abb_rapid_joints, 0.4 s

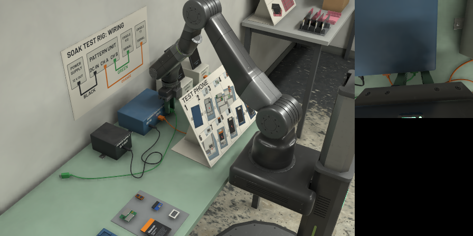R joints 7 56 82 0 43 -7, 582 -133 44, 0 1 -100, -2 -100 -1, 29. Torso joints 505. Base. Camera -215 1075 1074, 43 -68 -60, -85 -53 -1
MoveAbsJ [7.5,55.8,81.7,0.5,42.6,-6.8], vmax, fine, tool0;
g_MoveTo 29.5;
Set_torso [504.7];
Set_base [0.0,0.0,0.0];

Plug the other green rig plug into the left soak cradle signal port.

MoveAbsJ [7.5,54.2,82.3,0.6,43.3,-6.9], vmax, fine, tool0;
g_MoveTo 29.8;
